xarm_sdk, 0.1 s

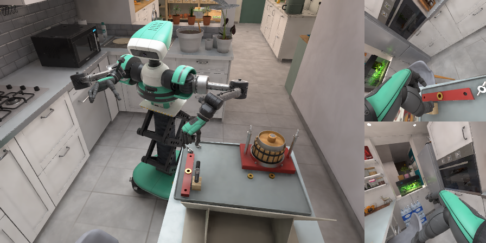R 468 16 315, 59 68 -44, 81 -49 32, 96, tips 15 -12 123, 21 106 124, 4 106 125, -13 107 122, -28 104 102. L 421 426 161, 14 14 -98, -69 72 0, 27, tips 15 -18 124, 15 -76 126, 7 -44 74, -10 -40 66, -21 -39 59. Base. Camera 1086 733 826, -71 -37 -59, -46 89 0
right.set_servo_cartesian([468.2, 16.2, 314.7, 143.8, -57.3, 90.5])
right.set_gripper_position(850)
right.move_thumb(15.0, -12.1, 123.1)
right.move_index(21.1, 105.7, 124.2)
right.move_middle(4.0, 106.3, 125.3)
right.move_ring(-12.5, 106.7, 121.6)
right.move_little(-28.1, 104.4, 102.2)
left.set_servo_cartesian([421.1, 426.3, 161.1, -179.9, 11.4, -136.1])
left.set_gripper_position(236)
left.move_thumb(15.1, -18.3, 124.4)
left.move_index(14.8, -75.8, 125.8)
left.move_middle(6.6, -44.0, 73.9)
left.move_ring(-10.2, -40.3, 65.8)
left.move_little(-21.3, -38.7, 59.4)
base.move(0.0, 0.0, 0.0)

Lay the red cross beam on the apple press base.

right.set_servo_cartesian([468.2, 16.1, 314.6, 143.7, -57.4, 90.5])
right.move_thumb(14.9, -12.0, 123.1)
left.set_servo_cartesian([433.1, 425.9, 130.6, -179.7, 14.6, -145.1])
left.set_gripper_position(233)
left.move_index(14.7, -75.7, 125.8)
left.move_middle(6.6, -44.0, 74.0)
left.move_ring(-10.3, -40.4, 65.3)
left.move_little(-21.0, -38.7, 59.7)
